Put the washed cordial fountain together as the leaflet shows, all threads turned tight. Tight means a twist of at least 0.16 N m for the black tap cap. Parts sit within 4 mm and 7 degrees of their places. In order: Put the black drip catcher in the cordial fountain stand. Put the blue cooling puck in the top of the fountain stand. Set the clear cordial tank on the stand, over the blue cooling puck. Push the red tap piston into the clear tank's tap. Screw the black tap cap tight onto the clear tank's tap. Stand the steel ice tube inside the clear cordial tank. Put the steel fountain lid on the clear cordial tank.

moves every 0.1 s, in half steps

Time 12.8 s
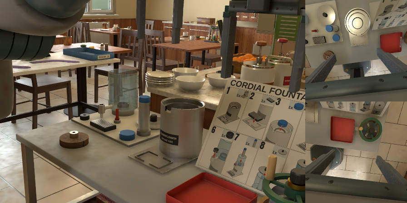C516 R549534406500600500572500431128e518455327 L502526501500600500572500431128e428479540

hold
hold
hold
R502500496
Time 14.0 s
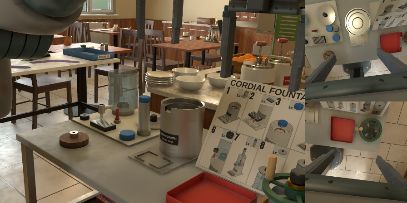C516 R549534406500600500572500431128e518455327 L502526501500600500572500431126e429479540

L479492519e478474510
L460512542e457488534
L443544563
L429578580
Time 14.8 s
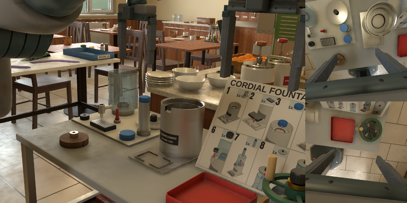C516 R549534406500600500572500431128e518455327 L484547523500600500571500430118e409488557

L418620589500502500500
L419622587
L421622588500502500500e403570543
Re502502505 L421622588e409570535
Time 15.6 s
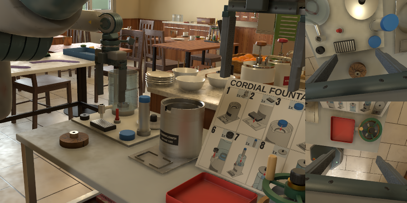C516 R549534406500600500572500431128e518456327 L460588551500600499570500428118e379513571

L438622569
L452604551
L469580532
L485548515
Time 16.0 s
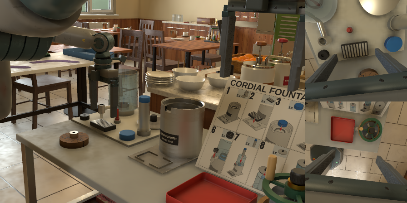C516 R549534406500600500572500431128e518456327 L453604560500600499570499428118e370522572

hold
hold
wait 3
L496498500
L496496500
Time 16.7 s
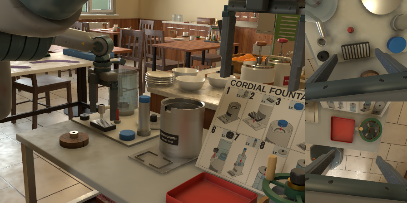C516 R549534406500600500572500431128e518456327 L453606560500600500570500428118e370524571

hold
hold
hold
hold
L498518499500502500500
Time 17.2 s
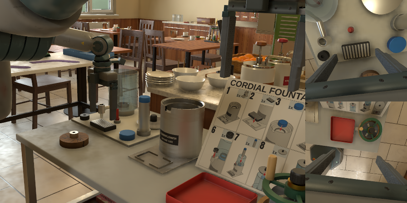C516 R549534406500600500572500431128e518456327 L453606560500600500570500428118e369524571

L500538500
L499554497
L500556500
L498540499
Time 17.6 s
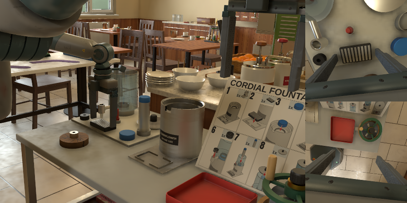C516 R549534406500600500572500431128e518456327 L453614560500600500569500428118e370527571

L498522499
L498508499503502499500
hold
hold
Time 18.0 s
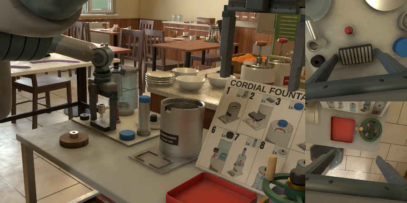C516 R549534406500600500572500431128e518456327 L453616560500600501568500427118e371529570

L498498499500500500500
L498498499500500500475
hold
hold
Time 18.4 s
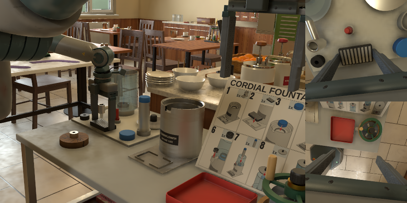C516 R549534406500600500572500431128e518456327 L453616560500600501568501427099e371529570

hold
L498488499
L499472497500500500493
L509456484500500500504
L525446463
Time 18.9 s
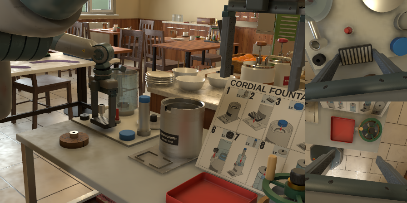C516 R549534406500600500572500431128e518456327 L454612559500600501568500427099e371527571

L545448436
L563456414500498500500
L572468398e591492480
L577478391e601496473
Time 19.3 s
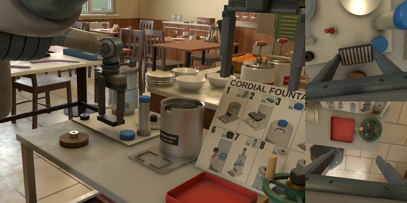C516 R549534406500600500572500431128e518456327 L464605545500600501569501428099e381525569

L578484390
L580488389498500499500
L580490389
L580492389
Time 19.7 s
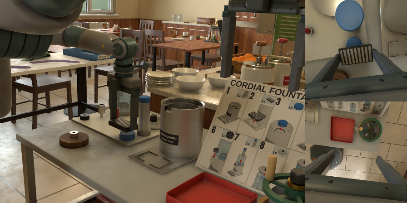C516 R549534406500600500572500431128e518455327 L477604528500600500569501428099e398525563

L578492388
L578494388501498498500
L580498389
L581502387
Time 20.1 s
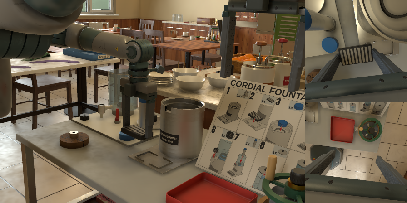C516 R549534406500600500572500431128e518455327 L490603510500600501570501428099e415527554

L576512393
L568524403
L551536426
L530544454
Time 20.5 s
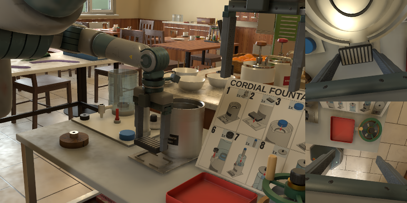C516 R549534406500600500572500431128e518455327 L501607495499600501570501428099e429529542

L514538478
L503524493
hold
hold
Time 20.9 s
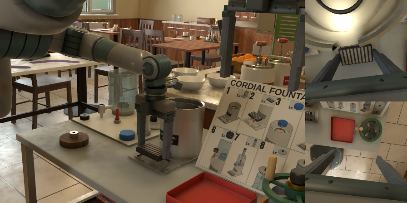C516 R549534406500600500572500431128e518455327 L502612493500600500570500428099e431533539

hold
L502504501503498488500
L506510501507498479500
L504518502505498478500
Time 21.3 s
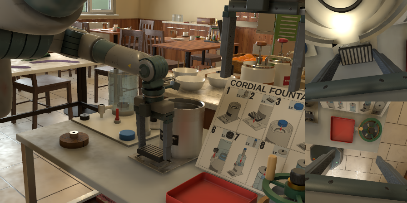C516 R549534406500600500572500431128e518455327 L503613493506600503570497429099e430533540

L500520500504500486500
L492516499
L486510498500500500500
L487508501497500512500
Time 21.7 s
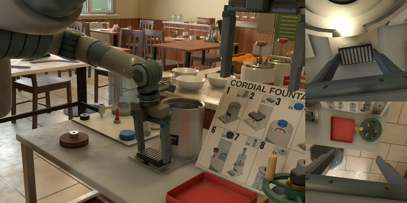C516 R549534406500600500572500431128e518455327 L502615493510599503570495429099e428535541

L493510501493500521500
L498508499493498521500
hold
L501502498
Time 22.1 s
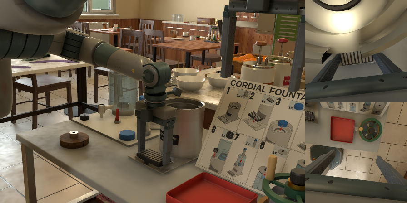C516 R549534406500600500572500431128e518455327 L502617493500600501571500429099e431535538

hold
hold
L498500499
hold
hold
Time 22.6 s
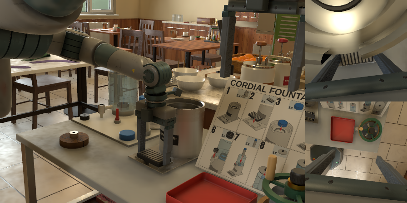C516 R549534406500600500572500431128e518455327 L502617493500600501571500429099e431535538

L498500499500500500515
hold
hold
hold
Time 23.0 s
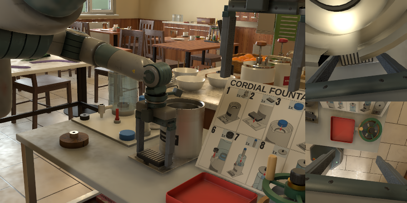C516 R549534406500600500572500431128e518455327 L502617493500600501571501429114e431535537

L496488500
L493474501
L478458510
L454446522500502500500
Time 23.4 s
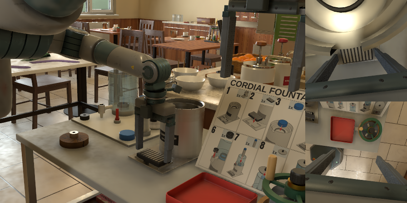C516 R549534406500600500572500431128e518455327 L501613494500600501571501429114e431534539

L428446541
L413450561498504499500
L408458578
L413464591499506502500
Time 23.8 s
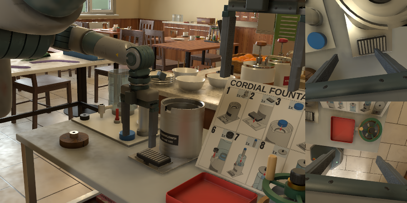C516 R549534406500600500572500431128e518455327 L488606504501600500569500428114e420529550

L425468603499506502500
L439472611499506502500
L456480618
L470490620500504500500
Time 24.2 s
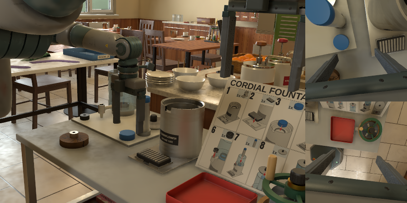C516 R549534406500600500572500431128e518455327 L479602521500600500567500426114e405525560

L485504607
L493518577
L498522545
L499516522
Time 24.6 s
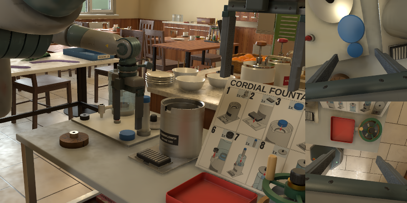C516 R549534406500600500572500431128e518455327 L478604533500600499566499425114e399525563

hold
hold
hold
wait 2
L498510499500500500464
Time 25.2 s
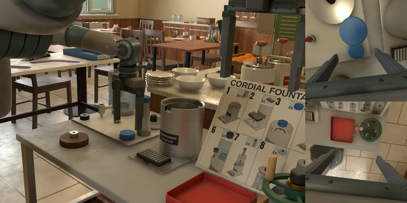C516 R549534406500600500572500431128e518455327 L478605535500600500566500425114e399525563

L498522499
L498538499
L498548499
L498548499
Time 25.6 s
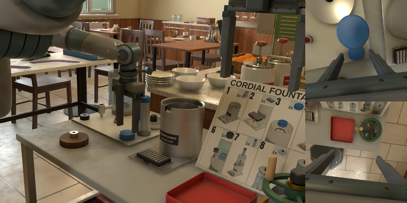C516 R549534406500600500572500431128e518455327 L479610535500600500566500425078e399528562

L498540499
L498524499
hold
L498502499
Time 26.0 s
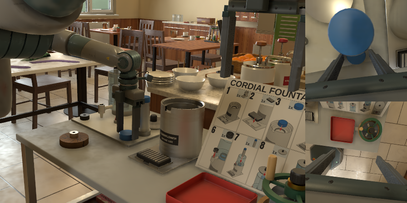C516 R549534406500600500572500431128e518455327 L479615534500600500566500425078e399531561

hold
hold
L497498501500500500472
hold
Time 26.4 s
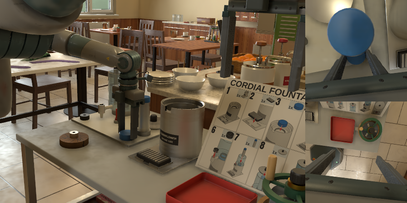C516 R549534406500600500572500431128e518455327 L479615535500600500566500425057e399531561

hold
hold
L498488499
L498472499500500500493
L501444494500498500504
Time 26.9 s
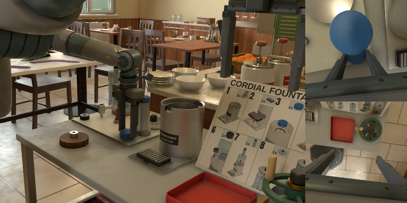C516 R549534406500600500572500431128e518455327 L479613535500600500566500425056e399530562

L504412486500494500500
L512390477500488500500
L520376467500484500500
L531376459500478500500
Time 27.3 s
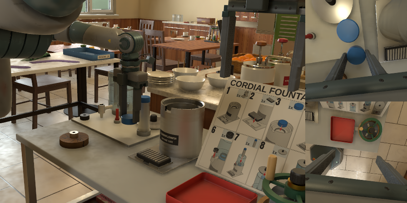C516 R549534406500600500572500431128e518455327 L481597531500600500571500430056e401522562

L540378452500472500500
L551384448500464500500
L560388447500458500500
L570398447500452500500
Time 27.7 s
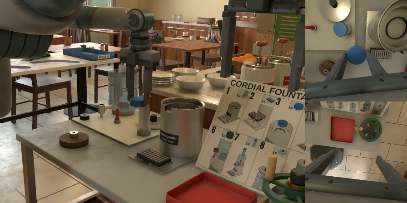C516 R549534406500600500572500431128e518455327 L490578523500600500584500445056e411512558

L582406450500448500500
L597422457500444500500
L612436463500440500500
L619464475501440498500
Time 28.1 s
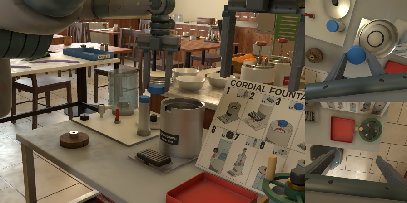C516 R549534406500600500572500431128e518455327 L506566516499600500597501474056e425505548

L622492489501444498500
L608526503502454496500
L581556509502466496500
L550572510502480496500
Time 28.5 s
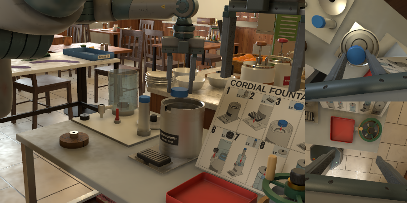C516 R549534406500600500572500431128e518455327 L523570515499600500600501499056e439505534

L523570508
L507554505
L499530502
L497512501
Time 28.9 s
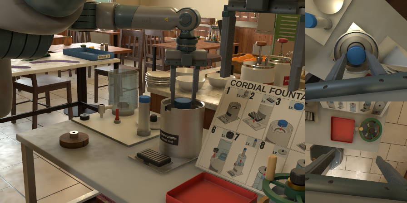C516 R549534406500600500572500431128e518455327 L525578516500600500600500502056e441510532

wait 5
L496498500
hold
hold
L496508500
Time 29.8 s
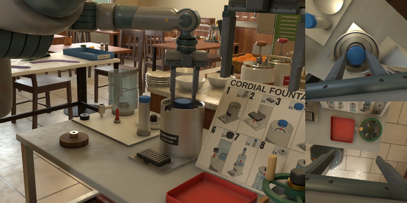C516 R549534406500600500572500431128e518455327 L525579516500600500600500501056e441511532

L496520500
L496528500
L496530498
L496524498
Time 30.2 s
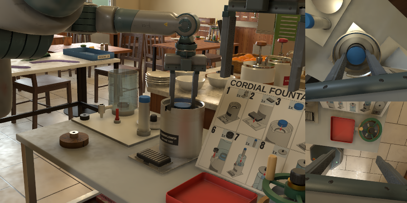C516 R549534406500600500572500431128e518455327 L525583516500600500600500501056e441513532

L496518498
hold
hold
hold
